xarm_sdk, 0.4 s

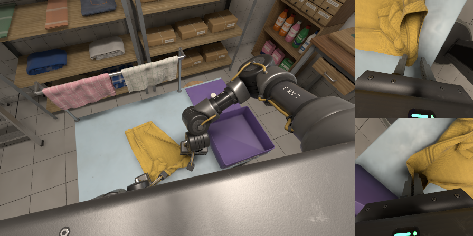R 329 -126 46, 6 1 -100, 20 98 2, 3. L 234 82 22, 23 -5 -97, -95 -24 -22, 34. Base. Head -12 60. Camera 115 -14 787, 49 -10 -87, -21 -98 0
right.set_servo_cartesian([329.3, -126.0, 45.8, 178.8, 3.4, 168.2])
right.set_gripper_position(27)
left.set_servo_cartesian([233.5, 81.7, 22.1, -167.4, -5.7, -77.3])
left.set_gripper_position(263)
base.move(0.0, 0.0, 0.0)
head.move(-12.0, 60.0)

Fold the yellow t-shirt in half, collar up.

right.set_servo_cartesian([324.4, -130.6, 37.7, 178.8, 3.5, 168.3])
right.set_gripper_position(8)
left.set_servo_cartesian([219.0, 77.8, 23.2, -168.8, -4.7, -77.2])
left.set_gripper_position(286)
head.move(-12.1, 59.9)
